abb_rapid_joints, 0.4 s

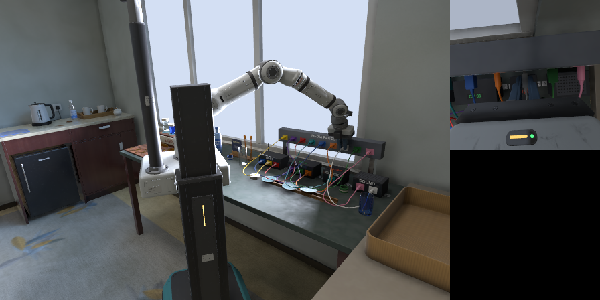R joints 95 59 66 20 39 -50, 44 -756 183, 19 -32 -93, -86 -52 0, 12. Torso joints 584. Base. Camera -1116 99 615, 93 -20 -30, -23 -97 -6
MoveAbsJ [94.8,58.7,66.1,20.4,38.7,-50.1], vmax, fine, tool0;
g_MoveTo 11.5;
Set_torso [583.6];
Set_base [0.0,0.0,0.0];

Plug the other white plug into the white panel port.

MoveAbsJ [94.3,60.5,62.8,20.7,39.4,-49.5], vmax, fine, tool0;
g_MoveTo 0.0;
